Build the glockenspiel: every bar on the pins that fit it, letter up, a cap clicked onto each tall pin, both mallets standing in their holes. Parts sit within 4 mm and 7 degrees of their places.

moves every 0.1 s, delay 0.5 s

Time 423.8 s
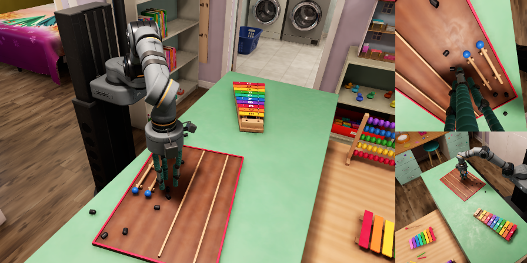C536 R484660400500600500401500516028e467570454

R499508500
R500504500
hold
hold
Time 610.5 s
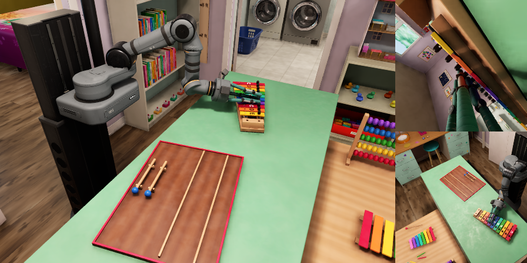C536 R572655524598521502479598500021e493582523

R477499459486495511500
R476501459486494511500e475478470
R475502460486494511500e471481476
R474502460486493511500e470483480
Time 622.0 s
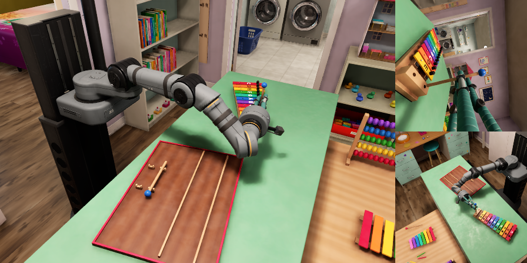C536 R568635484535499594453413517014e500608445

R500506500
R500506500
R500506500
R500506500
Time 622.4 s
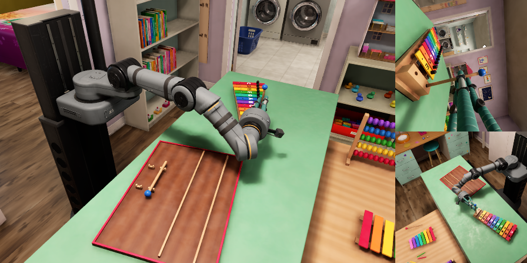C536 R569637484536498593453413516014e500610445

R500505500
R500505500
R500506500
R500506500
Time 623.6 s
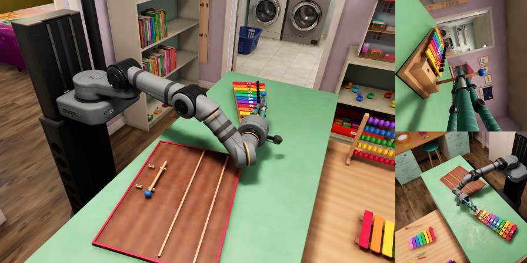C536 R569643484536498593453413516014e500616444

hold
hold
hold
hold
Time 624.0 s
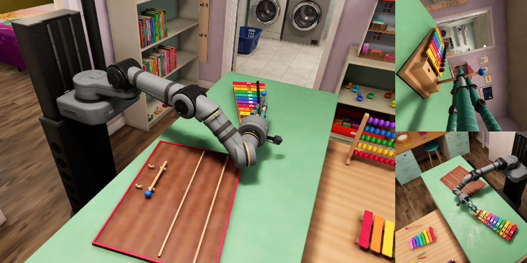C536 R569644484536498593453413516018e500616444

R500500500500500500504
hold
hold
hold
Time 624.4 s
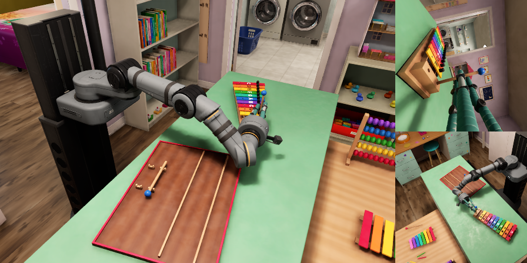C536 R569644484536498593453413516018e500616444

R499499496
R496498488
R493498483497500500500
R494497486490499499500
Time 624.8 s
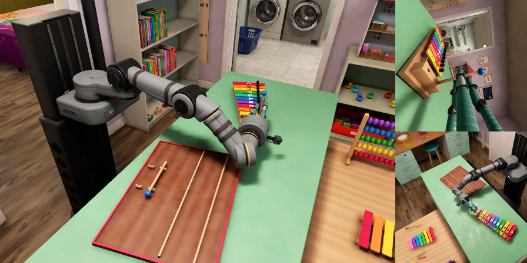C536 R569644484536498593453413516022e500616444

R497496492485499499500
R498496495482499498500
R497497495481499498500e498468509
R496498495481498499500e497468511
R495499499481497499500e497467513
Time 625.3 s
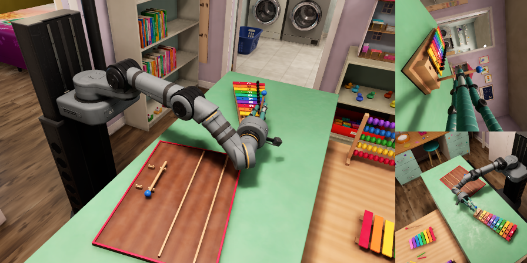C536 R567643480536500593453413518022e499616441

R494499500481497499500e496466516
R494500501481497499500e496470520
R494501503481496499500e497472521
R495502504481495500500
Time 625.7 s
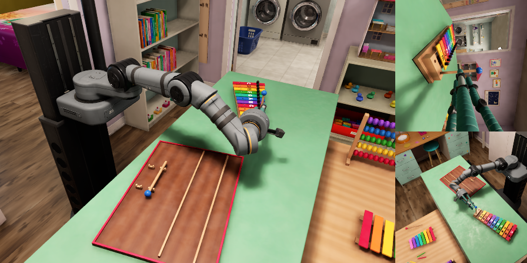C536 R566642477535522591451422538022e497603443

R495501503482495500500
R495501503482495500500
R495502503482494501500
R495502504482494501500
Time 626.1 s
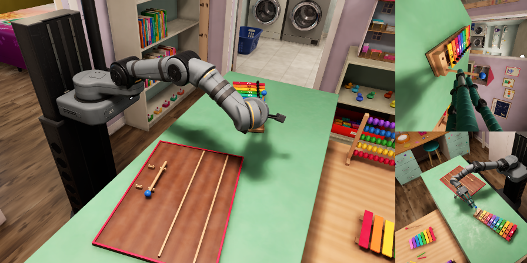C536 R563641476532546583448436556022e496589450

R495502504482493501500
R495501505482493502500
R495502505482493502500
R495503505482493503500
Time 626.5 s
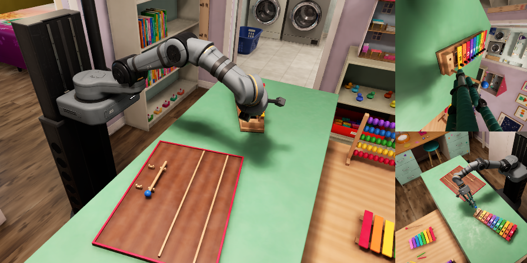C536 R561642478527567569443453568022e494578459

R495502505483493503500
R496502505483492503500
R496503504483492504500
R496503505483492504500
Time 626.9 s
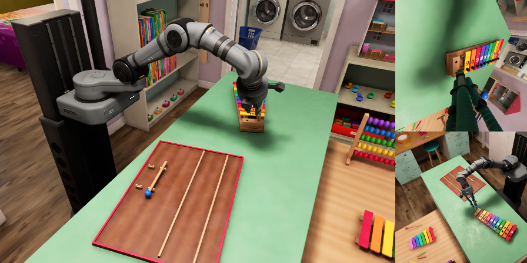C536 R559643479520583551437471572022e494571470

R495503505483492505500
R495503505485492505500
R497503503488494504500
R498503501491488503500
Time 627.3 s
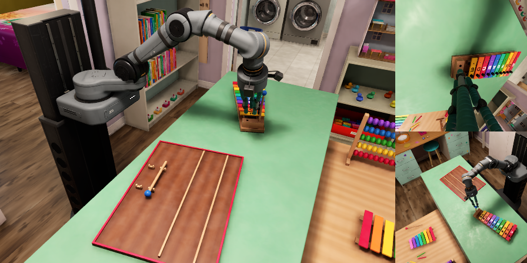C536 R556644481512595530430487570022e494567481

R499502501495469501500
R499501501498452501500
R499500500500446500500
R500500500500445500500
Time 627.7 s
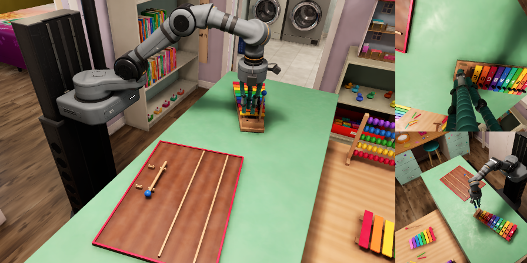C536 R555645483503600507422498563022e496566492

R500500500500445500500
R500500500500445500500
R500500500500445500500
R500500500500445500500
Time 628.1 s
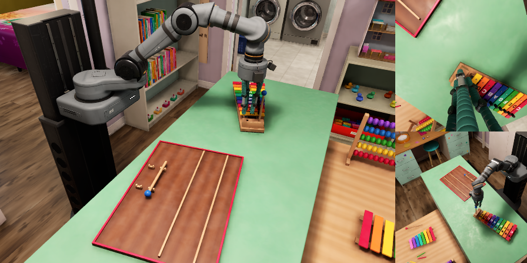C536 R554646484500600499403500525022e496566495

R500500500500445501500
R500500500499445500500
R501500500499445500500
R500500500500445500500
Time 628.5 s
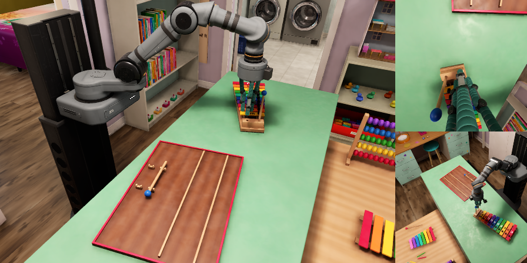C536 R554646484501600500416501446022e496564492

R500500500500445501500
R500500500500445500500
R500500501500445500500
R499500500499445500500
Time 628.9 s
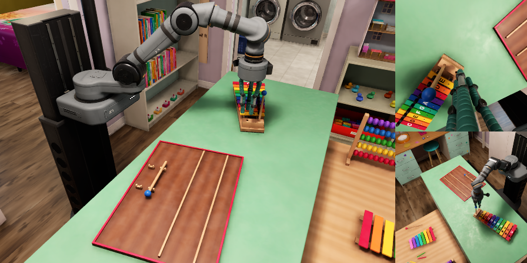C536 R554646484501600500482500402022e496564490

R500501500499445500500
R500500500500453500500
R500500500500474500500
hold
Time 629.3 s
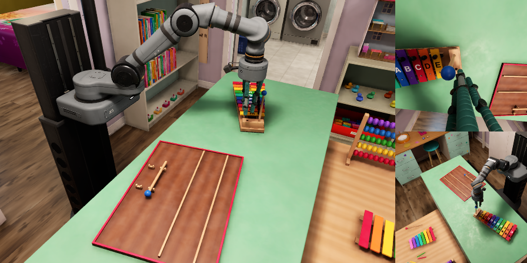C536 R554646484500600501559500420022e496565487

R500500500
hold
B500503500
B500512500
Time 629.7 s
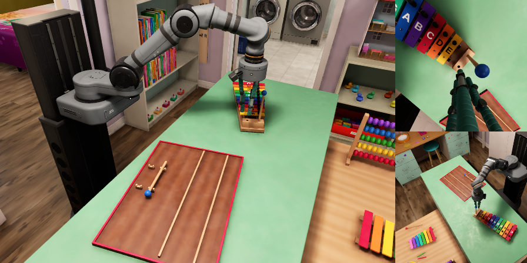C536 R554646484500600500599500484022e496566486

B500526500
B500540500
B500551500
B500558500
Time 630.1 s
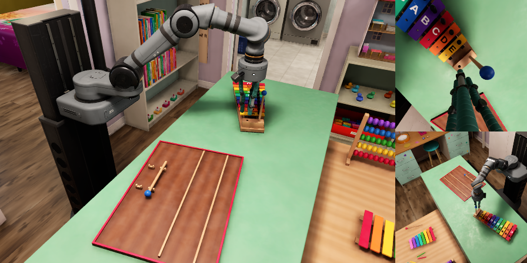C536 R554646484500600500600500491022e496566486

B500559501
B500554501
B500546500
B500534500
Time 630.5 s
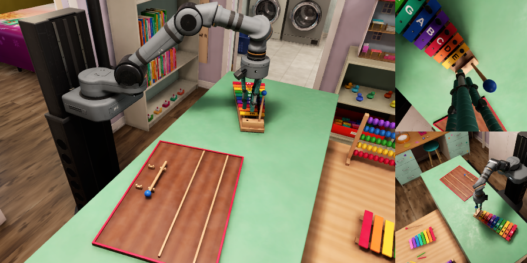C536 R558646492500600501600500491022e500566494

B500519500
hold
hold
hold
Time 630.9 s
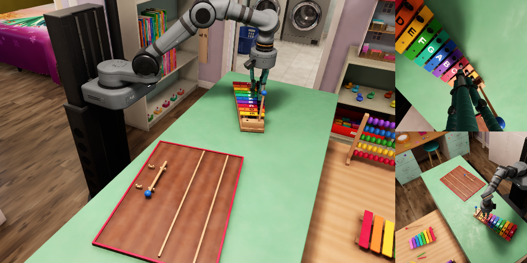C536 R570646515500600500600500491022e512566517

hold
hold
hold
hold
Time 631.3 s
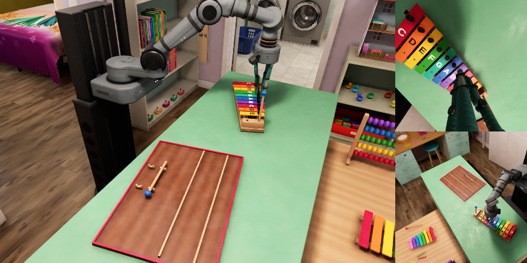C536 R574646524500600500600500491022e516566526

R500505501
R501509503
R500507502
R500502501499500500500
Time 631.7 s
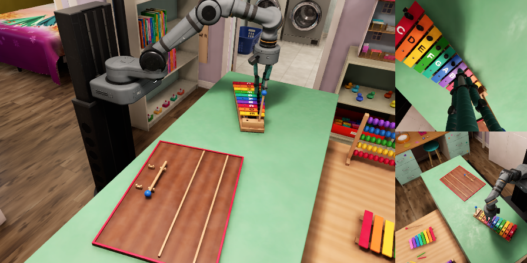C536 R574646523500600500600500491022e516566525

hold
hold
hold
hold
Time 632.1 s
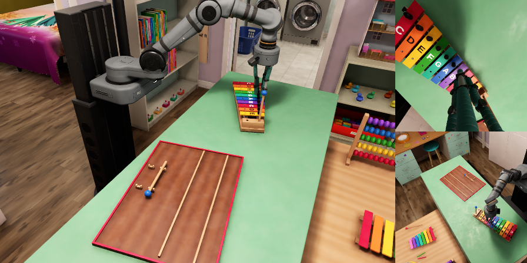C536 R574648524500600500600500491022e516566525

hold
R500505500500500500478
R500509500
R499511500
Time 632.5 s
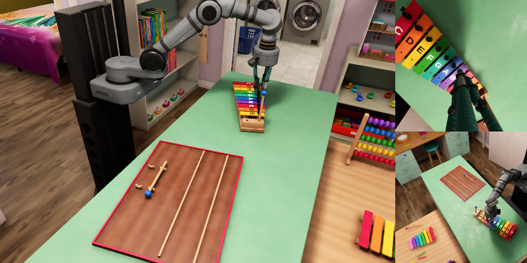C536 R574649524500600499600500491022e516566526

R499511500501500500500
R500510500
R500509500
R500508500
R499509500
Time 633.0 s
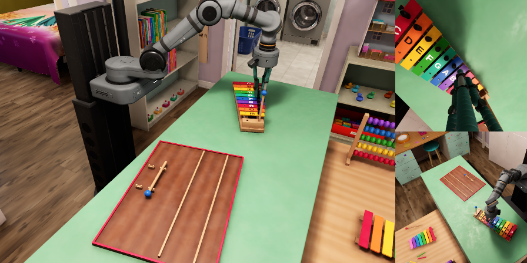C536 R574650524500600499600500491019e517566526

R499511500
R499513500
R499514500
R499513500
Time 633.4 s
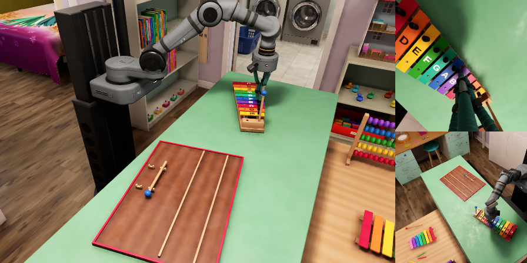C536 R574654524500600500600500491002e517567525

R500509500
R500504500
R500500500500500502500
R500496500
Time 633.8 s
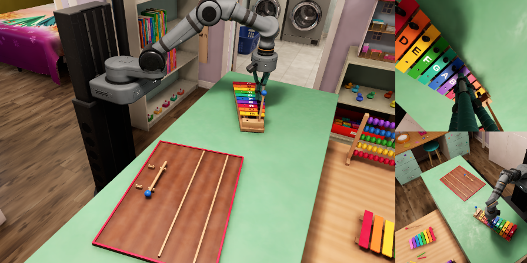C536 R574654524501600500600499491002e517567525

hold
R500497500
hold
hold
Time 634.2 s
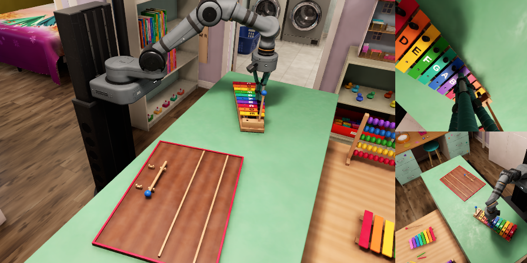C536 R574654524500600500600500491002e517567525

hold
hold
hold
hold
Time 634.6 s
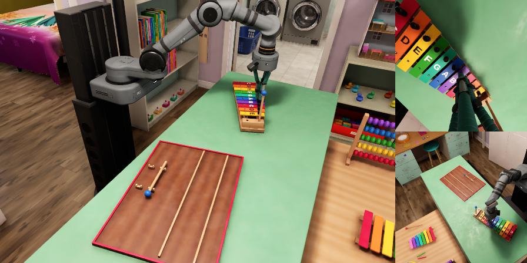C536 R574653524499600500600501491002e517567525

hold
R496498501499500499519
R492497501
hold
R498500499
R500502500
R500502500
R499505500
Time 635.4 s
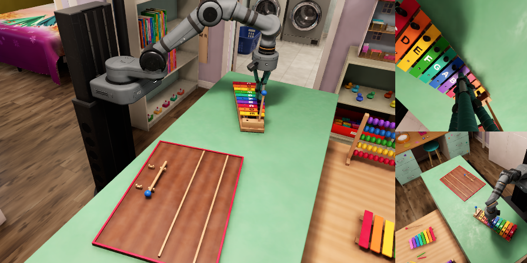C536 R573653524500600500600500491003e516566526

R500508500
R500510500
R500510500
R500507500
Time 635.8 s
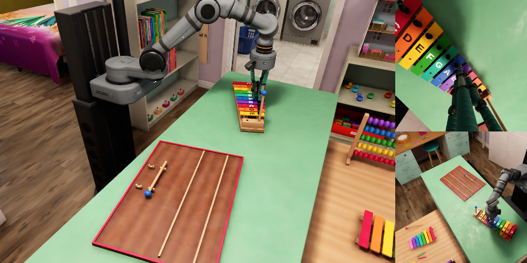C536 R572653524500600499600500491021e515564526

R500504500
R500502500
hold
hold
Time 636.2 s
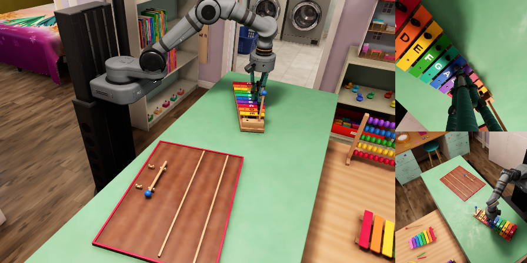C536 R572656524500600499600500491021e515565525

R501501500500500500487
R501502500
R501502500501500501500
hold
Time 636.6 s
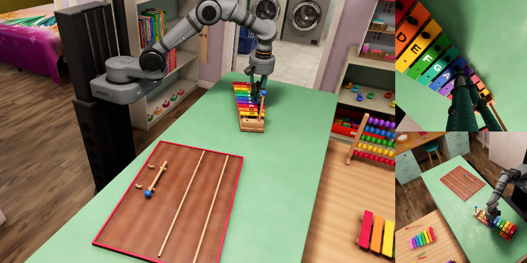C536 R572658524500600499600500491021e516566525

R500503500500500500500
hold
R500503500500500498500
R500502501500500496500
R500502501499500493500
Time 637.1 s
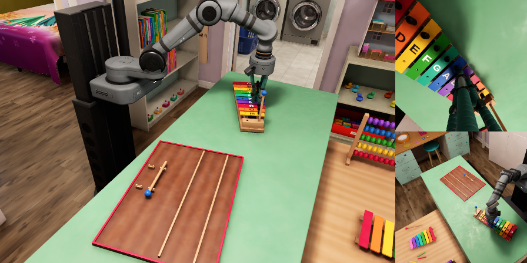C536 R572658524500600500600500491017e516566525

R500502501499500492500
R499502500499500492500
R499501500500500492500
R499501501500500492500
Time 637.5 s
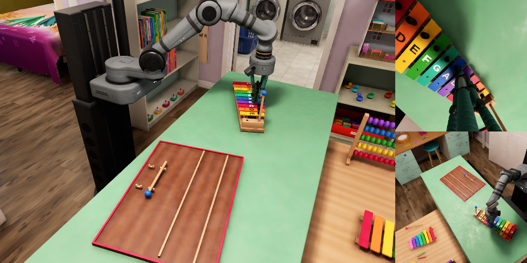C536 R572658524501600500600499491016e516566525

R499502501500500493500
R499502501
hold
hold
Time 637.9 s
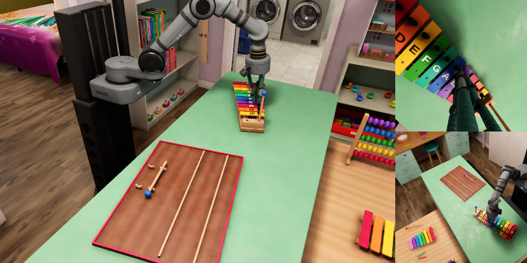C536 R572658524512599498599487491016e510560525

R501500500500500506500
R502498500501500512500
R502496500501500515500
R501494500501500514500
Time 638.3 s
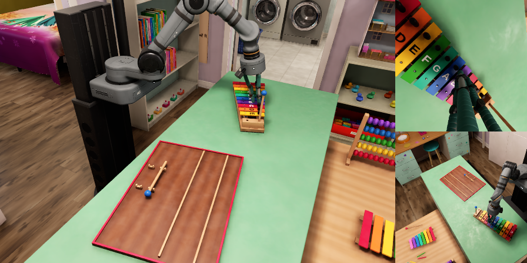C536 R571657524522597498597478492016e504556524

R500494500500500509500
R500495500500500503500
hold
hold
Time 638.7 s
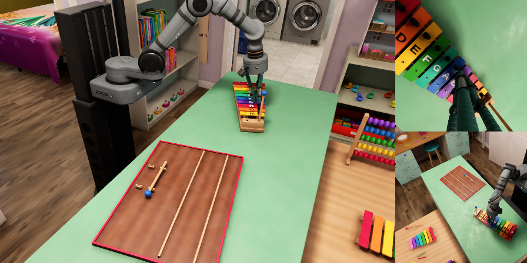C536 R572657524513599499599487491016e509559525

hold
hold
hold
R500499500
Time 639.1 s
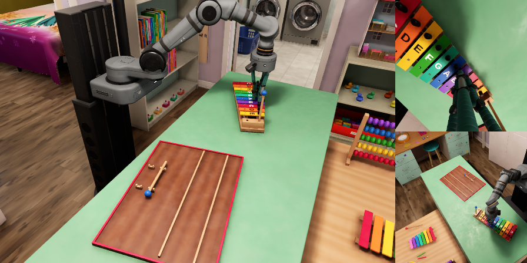C536 R572654524499600500600501491016e516566525

hold
hold
hold
hold
hold
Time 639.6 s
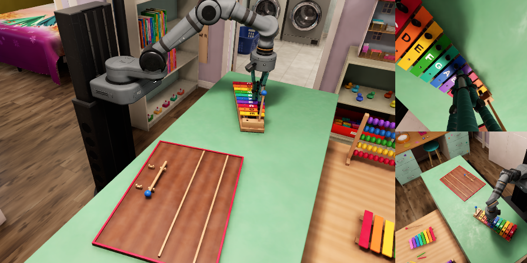C536 R572654524499600500600501491016e516566525

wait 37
R500502500
R500504500
R500505500
R500506500
R500507500
R500507500
R500505501
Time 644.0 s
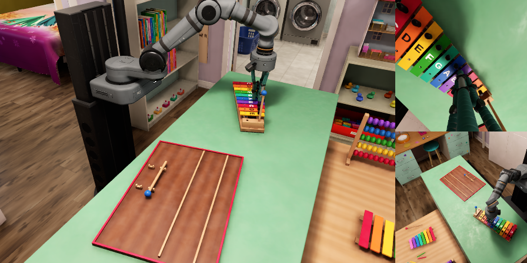C536 R572654524500600500600500491016e516566525

hold
hold
hold
R500499500500500500510
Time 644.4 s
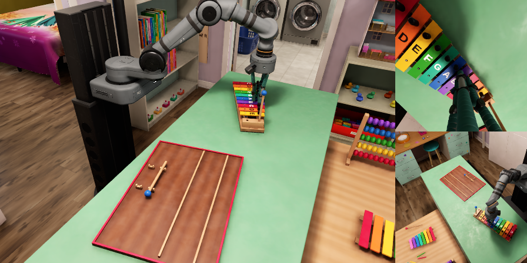C536 R572657524499600500600500491016e516566525

R500499500500500500505
hold
hold
hold
hold
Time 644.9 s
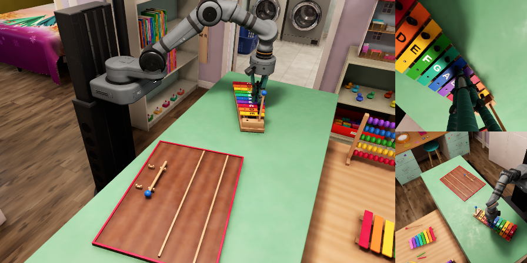C536 R572658524499600500600500491016e517567525

hold
R500495500
R501489500
R503487500
R505489499
R505494499
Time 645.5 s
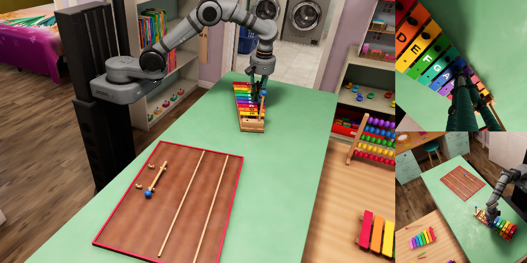C536 R572658524499600500600500491021e516567525

hold
hold
hold
R500500500500500500479
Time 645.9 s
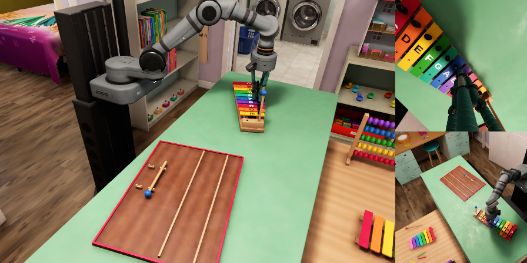C536 R573653524500600500600500491021e516566525

R500501500
R500502500
R500502500
R500504500
R500507500
